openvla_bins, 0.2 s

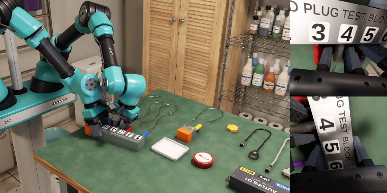R -167 129 1250, 28 92 27, -49 37 -79, 52. L -97 118 1268, -28 84 46, -84 -45 32, 25. Camera 694, 2 -90 -44

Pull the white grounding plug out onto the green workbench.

128 128 128 128 128 128 114 128 128 128 128 128 128 1
